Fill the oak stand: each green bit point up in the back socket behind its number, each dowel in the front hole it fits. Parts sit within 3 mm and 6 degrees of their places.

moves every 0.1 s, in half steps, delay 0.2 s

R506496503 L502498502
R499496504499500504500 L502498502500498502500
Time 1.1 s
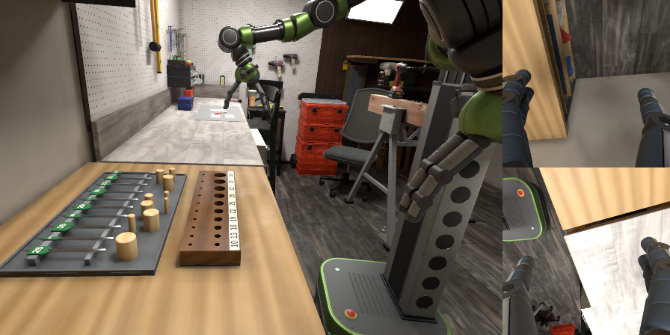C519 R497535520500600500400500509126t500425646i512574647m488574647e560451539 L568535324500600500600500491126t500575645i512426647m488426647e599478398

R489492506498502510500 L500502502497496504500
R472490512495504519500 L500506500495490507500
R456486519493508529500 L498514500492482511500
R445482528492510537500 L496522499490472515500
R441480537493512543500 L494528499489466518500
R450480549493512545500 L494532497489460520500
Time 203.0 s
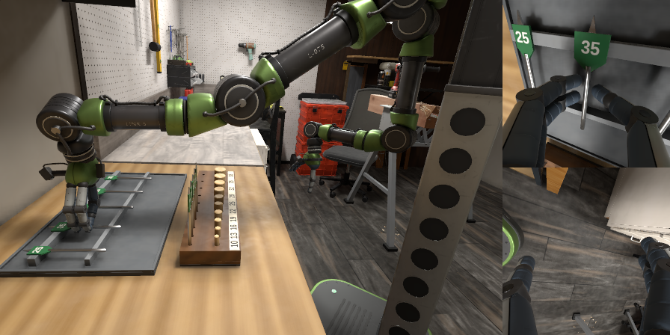C519 R566620558473593526456464582126t500425646i512574647m488574647e639552502 L413586388508594468493533594010t500514645i512487647m488487647e495515404

Lt500495500i500506500m500506500
Lt500498499i500502499m500502499
Lt500495497i500505497m500504497
Lt500490495i500508496m500507496
L502494500t500489495i500509496m500508496
L502480500
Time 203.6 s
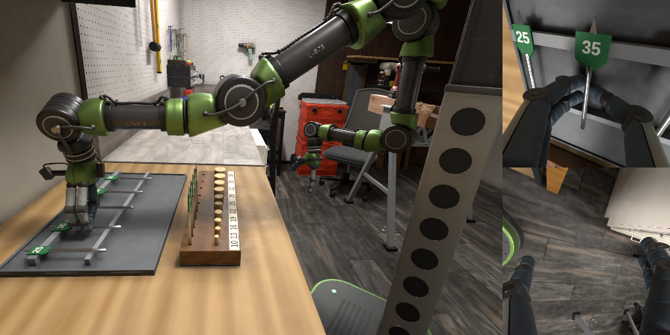C519 R566620558473593526456464582126t500425646i512574647m488574647e639552502 L413586388508594468493533594004t500512646i512491647m488491647e495515404

L502466500500498502500
L500456502501500506500
L497452504502500512500
L493448507502502523500
L494444509505502531500
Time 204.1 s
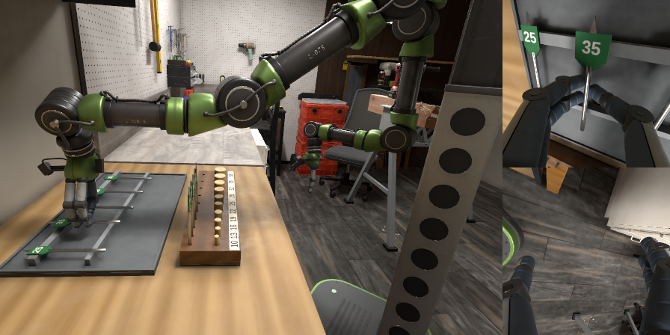C519 R566620558473593526456464582126t500425646i512574647m488574647e639552502 L413582388507595468492532594002t500511645i512491647m488491646e495517404

L498436514506504541500
L507434519505506545500
L518444529504506549500
L526462541504506549500
L534482552504506549500
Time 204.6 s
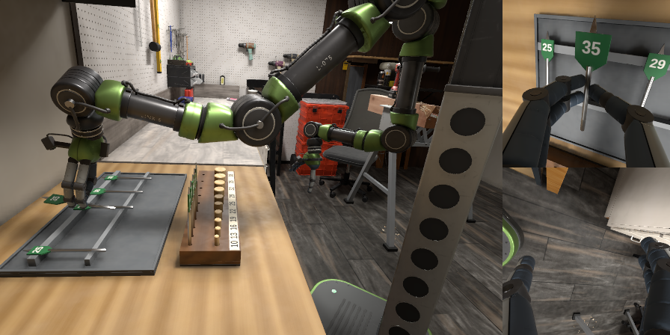C519 R566620558473593526456464582126t500425646i512574647m488574647e639552502 L411571390486595471488527595002t500511645i512491647m488491646e505527405

L543498564504506549500
L552510569504504549500
L561516573504504549500
L573520574504502551500
L583520574502500551500
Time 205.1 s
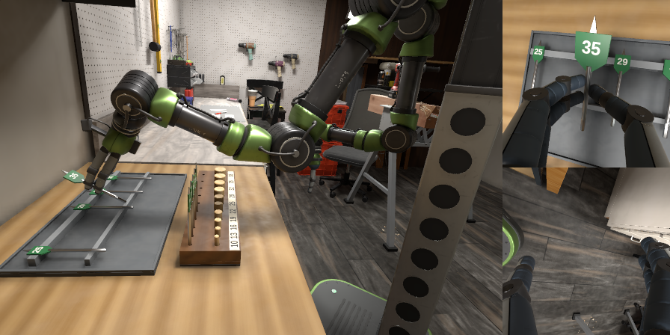C519 R566620558473593526456464582126t500425646i512574647m488574647e639552502 L417567400453585476484519597002t500511645i512491647m488491646e527543410

L589516575502498551500
L591506575504500551500
L589496577504502549500
L585488578504504549500
L580482584504506549500
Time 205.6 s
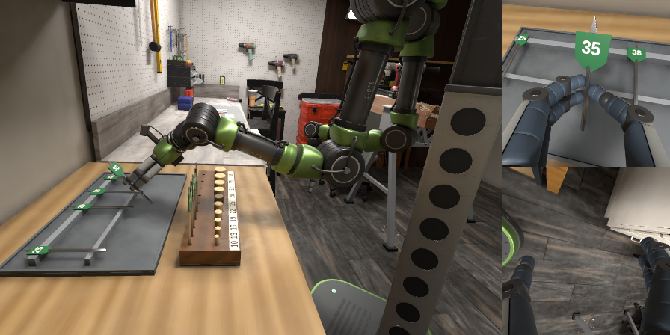C519 R566620558473593526456464582126t500425646i512574647m488574647e639552502 L432571416427564478479510597002t500511645i512491647m488491646e561552417

L575482589504506551500
L572492597502506551500
L569502598500504551500
L564504583497500542500
L555500561497494534500
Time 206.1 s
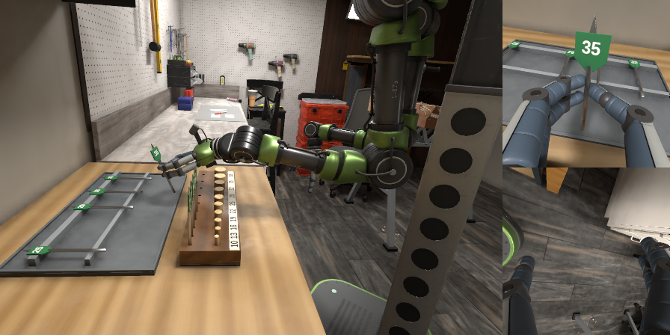C519 R566620558473593526456464582126t500425646i512574647m488574647e639552502 L447567433408536482481500598002t500511645i512491647m488491646e587550415

L549488548498492528500
L544484539498490524500
L541476535497488520500
Re500500500 L538474530496488514500e489496466
L534470528496486510500
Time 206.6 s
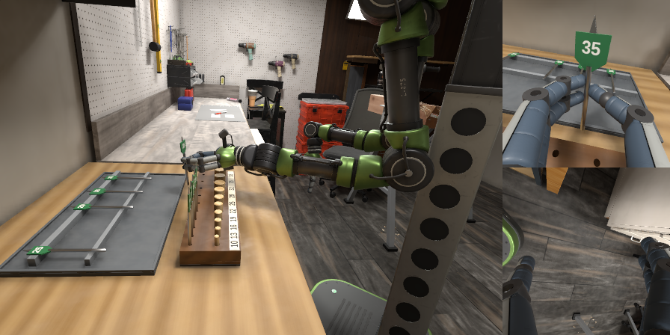C519 R566620558473593526456464582126t500425646i512574647m488574647e639552502 L459566447403512479479497598002t500511645i512491647m488491646e594548405

L536474528495486505500
L540476531494486501500
L534490526492490497500
L525502518494492497500
L515514508496496497500
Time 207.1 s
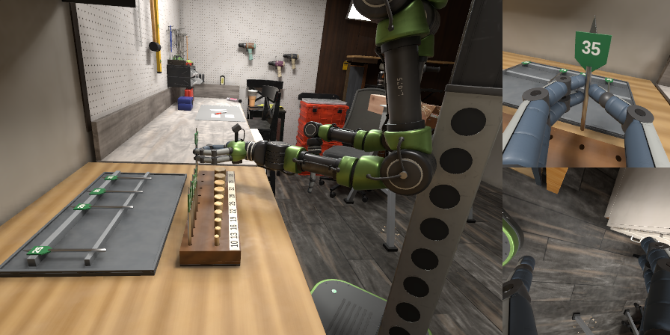C519 R566620558473593526456464582126t500425646i512574647m488574647e639552502 L466561453405504470470497595002t500511645i512491647m488491646e591548399

L508524503
L504520501
L502514500i500510495m500507497
hold
hold
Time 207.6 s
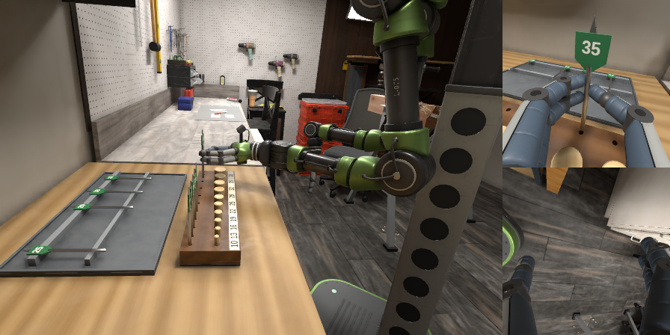C519 R566620558473593526456464582126t500425646i512574647m488574647e639552502 L469564455406505467467500594002t500511645i512491647m488491646e589548397

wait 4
L501498496
hold
hold
Li500509496m500508497
hold
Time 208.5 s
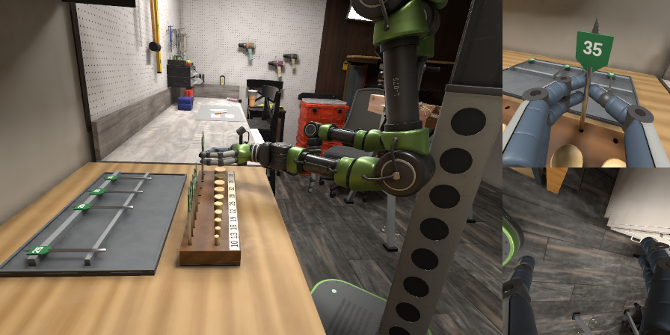C519 R566620558473593526456464582126t500425646i512574647m488574647e639552502 L469565455406505467467500594002t500511645i512492646m488491646e589548397

hold
L500502498502498500500
L501506496506498499500
L501510496
L500512498
L502514498
L502514500
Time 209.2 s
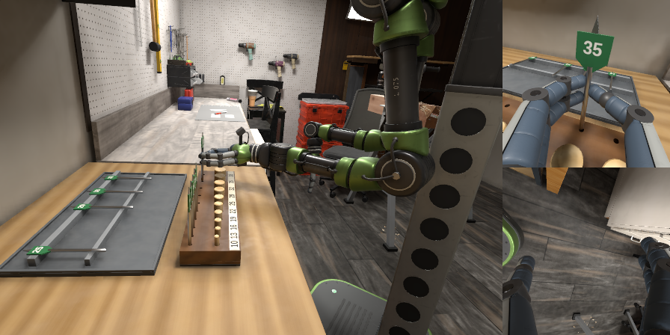C519 R566620558473593526456464582126t500425646i512574647m488574647e639552502 L469566454406506466466498594002t500511645i512492646m488491646e589548398

L502512498
hold
hold
hold
hold
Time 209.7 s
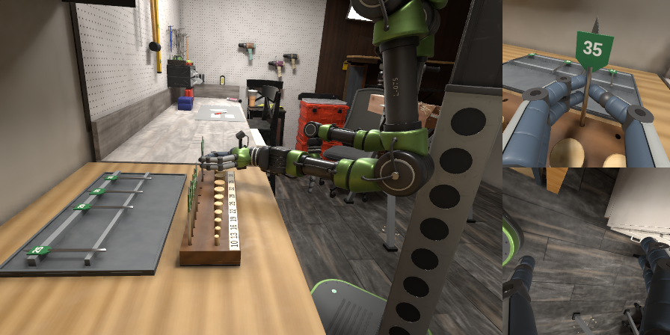C519 R566620558473593526456464582126t500425646i512574647m488574647e639552502 L469568454406507466466498594002t500511645i512492646m488491646e588548398

L500508498498500502500t500493497i500506498m500506498
L500518498497500506500t500494498i500505498m500505498
L500522498t500496499m500504499
L502520498i500504498m500503499
Lt500497499
Li500503499m500502499
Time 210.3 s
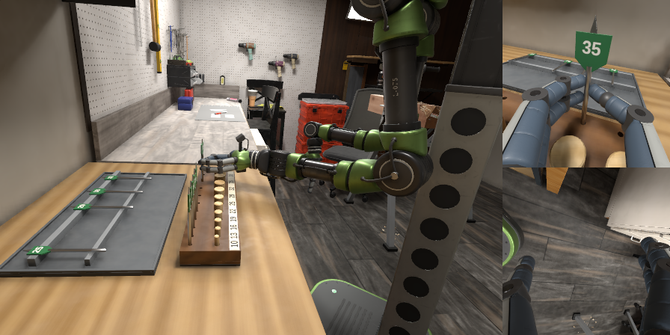C519 R566620558473593526456464582126t500425646i512574647m488574647e639552502 L469571454406504466466498594003t500511645i512491647m488491647e588548398

Lt500497499
hold
hold
Lt500499500i500502500m500501500
Lt500500499i500501500m500501500
Lt500501500i500499500m500498500
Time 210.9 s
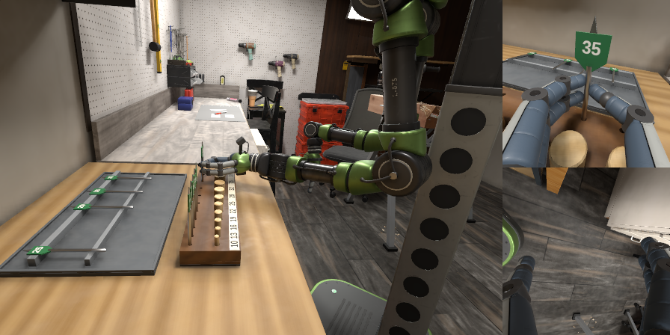C519 R566620558473593526456464582126t500425646i512574647m488574647e639552502 L469572454406504466466498594004t500511645i512491647m488491647e588548399

Lt500503500i500497500m500497500
Lt500504500i500495500m500496500
Lm500496500
hold
Li500498499
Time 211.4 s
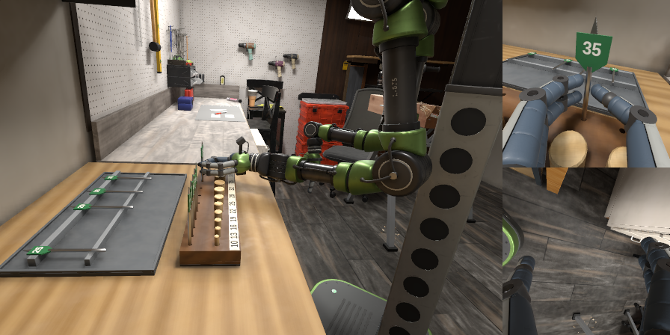C519 R566620558473593526456464582126t500425646i512574647m488574647e639552502 L469572454406504466466498594011t500515646i512487647m488487647e588548399

hold
hold
hold
L515498505
L531498511
L536496518502502500500
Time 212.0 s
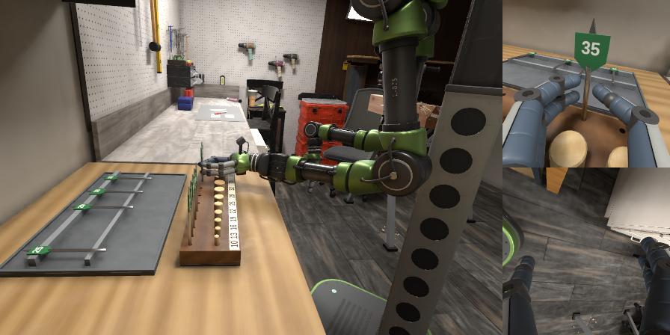C519 R566620558473593526456464582126t500425646i512574647m488574647e639552502 L469572454406504466466498594015t500516645i512485646m488485647e588548399

L531494523504506503500
L511492532508512501500
L491490543514520502500
L469490556519530497500
L454494561519536493500
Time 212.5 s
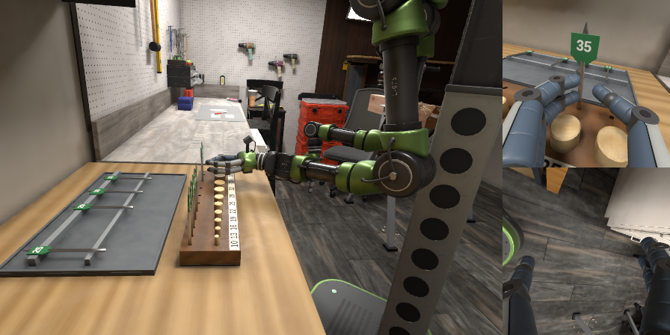C519 R566620558473593526456464582126t500425646i512574647m488574647e639552502 L474571459405504470470496595015t500516645i512485646m488485647e587548396

L448496557516534486500
L448496548513530482500
L451492543509526481500
L443482538508524477500
L434474530507520471500
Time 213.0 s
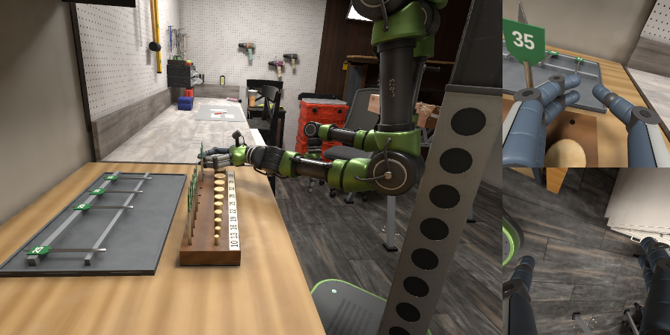C519 R566620558473593526456464582126t500425646i512574647m488574647e639552502 L464571471401514492490486598015t500517645i512485646m488485647e586549401

L424466518506518464500
L415458499503512456500
L412458478500506451500
L413464462496500449500
L417478448492496450500
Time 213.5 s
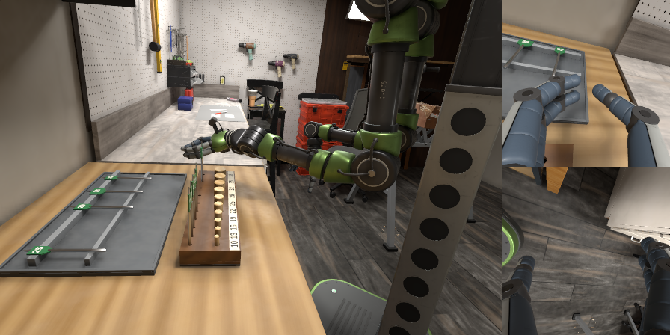C519 R566620558473593526456464582126t500425646i512574647m488574647e639552502 L450565476407535506499483598015t500517645i512485646m488485647e579552411

L422494443490492450500
L425504439488492449500
L425512439488490449500
L422514441488492449500
L422516445488494449500
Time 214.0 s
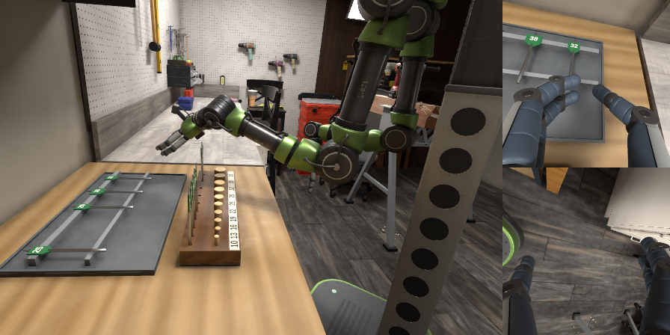C519 R566620558473593526456464582126t500425646i512574647m488574647e639552502 L433564466424565500491490599015t500516645i512485646m488485647e559552421

L423512447488496449500
L427508448488498449500
L432502447490500450500
L438498442490500450500
L445498439489500452500
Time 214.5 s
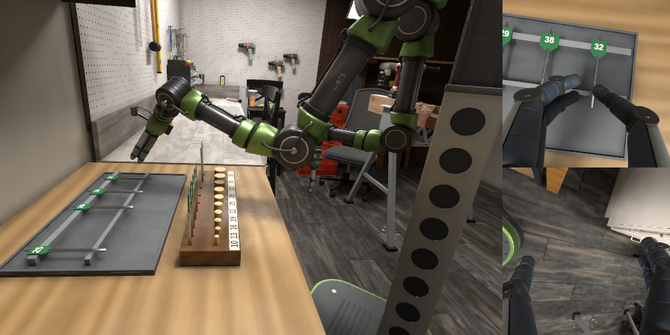C519 R566620558473593526456464582126t500425646i512574647m488574647e639552502 L418567455451587491486503599015t500517645i512485646m488485647e531544425

L455502438488498451500
L467512438488498451500
L481532442487496453500
L492548448487496457500
L505554456488496464500
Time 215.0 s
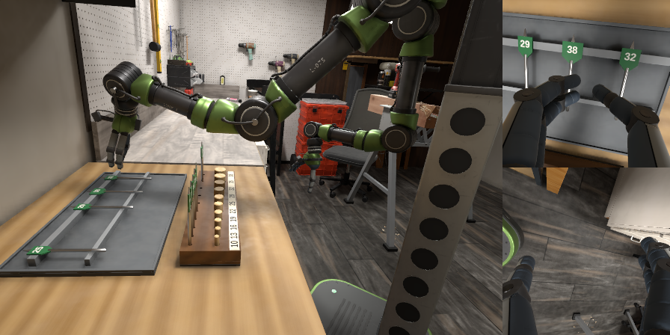C519 R566620558473593526456464582126t500425646i512574647m488574647e639552502 L408569442484597483489516598015t500517645i512485646m488485647e506528425

L511550467488496472500
L514540478493498481500
L510530489
L507516495499500496500
L504506499
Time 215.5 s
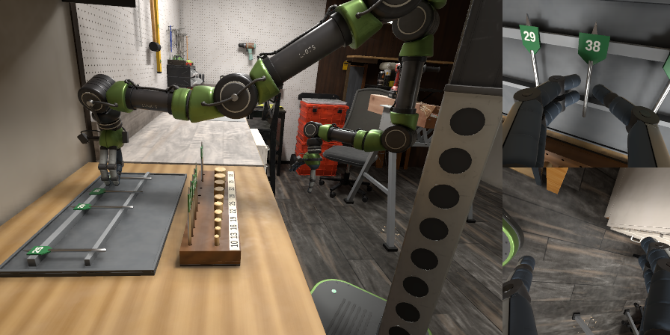C519 R566620558473593526456464582126t500425646i512574647m488574647e639552501 L409579434506597475491525596015t500517645i512485646m488485647e494515424

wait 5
L504496503
hold
hold
hold
L502510498
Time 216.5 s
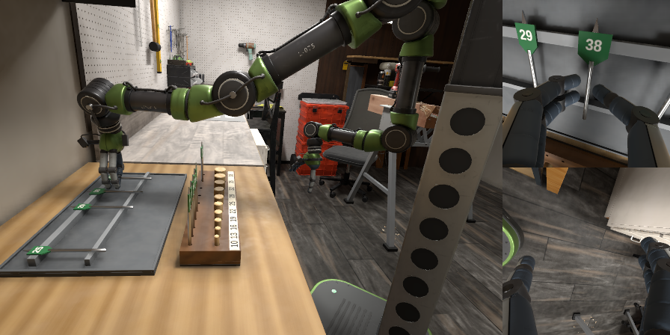C519 R566620558473593526456464582126t500425646i512574647m488574647e639552502 L409581434508596475491526596015t500517645i512485646m488485647e493514424

L503522496500502500500
L503528496
L502524498
hold
L504506501
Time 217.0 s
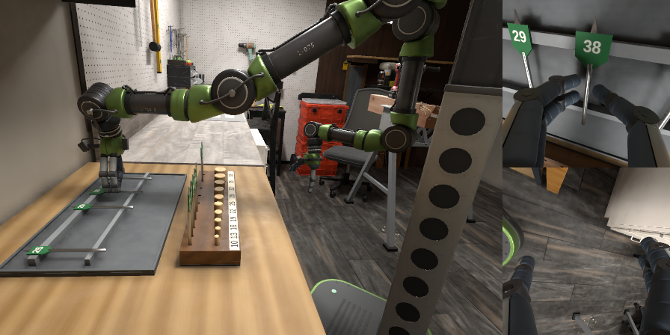C519 R566620558473593526456464582126t500425646i512574647m488574647e639552502 L409584434508596475492526596015t500517645i512485646m488485647e492513424

hold
hold
hold
Lt500496500i500504500m500505500
Lt500495500m500506500
Lt500495500i500504500
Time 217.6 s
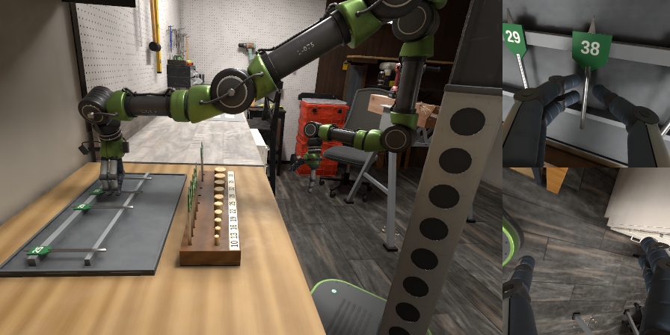C519 R566620558473593526456464582126t500425646i512574647m488574647e639552501 L409586434507596475492526596014t500516645i512485646m488485647e492512424

Lt500495500i500505500m500506500
Lt500497500m500503500
Lt500501500i500505500m500501499
Lt500496498i500502499m500505498
Lt500491496i500505498m500508497
L502496500t500487494i500506496m500510496
